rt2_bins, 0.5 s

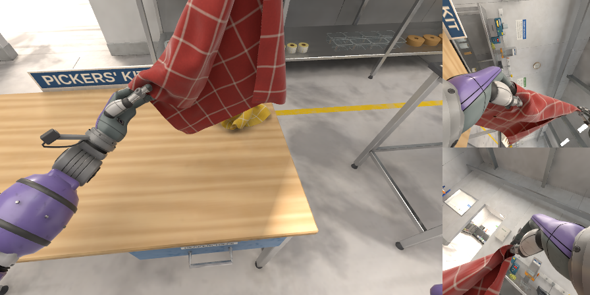R 536 -114 1413, 76 35 -55, 46 31 83, 0, tips 16 42 125, 22 55 126, 6 48 123, -12 47 122. L 514 123 1107, 9 -87 48, -100 -7 6, 0, tips 15 -42 126, 22 -53 127, 5 -48 125, -13 -47 122. Base. Head -5 52. Camera 122 -6 1384, 61 -5 -79, -9 -100 0

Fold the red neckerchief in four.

0 127 99 102 126 140 134 255 128 128 128 128 128 128 128 128 128 128 128 128 132 153 159 169 125 160 255 128 128 128 128 128 128 128 128 128 128 128 128 128 128 128 128 128
